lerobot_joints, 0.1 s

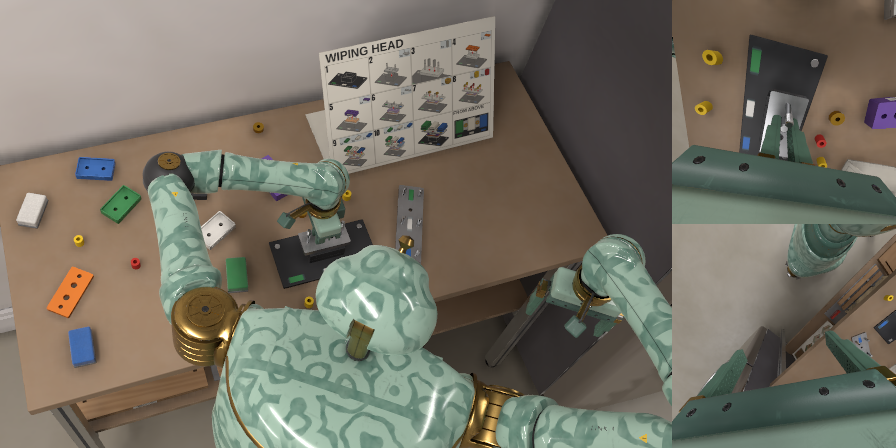R joints 20 134 7 131 164 -92 60, 300 -323 307, 0 0 -100, 0 100 0, 110. L joints 91 40 -94 112 113 -101 50, 438 152 69, 1 -1 -100, 81 59 0, 11. Torso joints 320. Base. Camera -357 3 1506, 50 7 -86, 30 -95 9
{"right_j1.pos": 20.0, "right_j2.pos": 134.3, "right_j3.pos": 6.8, "right_j4.pos": 131.2, "right_j5.pos": 163.7, "right_j6.pos": -91.5, "right_j7.pos": 60.3, "right_grip.pos": 100, "left_j1.pos": 91.1, "left_j2.pos": 39.8, "left_j3.pos": -93.6, "left_j4.pos": 112.3, "left_j5.pos": 113.2, "left_j6.pos": -101.2, "left_j7.pos": 50.4, "left_grip.pos": 10, "t1.pos": 320.4, "forward.pos": 0.0, "left.pos": 0.0, "turn_left.pos": 0.0}

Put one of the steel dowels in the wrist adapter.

{"right_j1.pos": 19.9, "right_j2.pos": 134.3, "right_j3.pos": 6.8, "right_j4.pos": 131.2, "right_j5.pos": 163.7, "right_j6.pos": -91.5, "right_j7.pos": 60.3, "right_grip.pos": 100, "left_j1.pos": 91.1, "left_j2.pos": 39.8, "left_j3.pos": -93.6, "left_j4.pos": 112.2, "left_j5.pos": 113.1, "left_j6.pos": -101.1, "left_j7.pos": 50.4, "left_grip.pos": 19, "t1.pos": 320.3, "forward.pos": 0.1, "left.pos": -0.1, "turn_left.pos": 0.0}
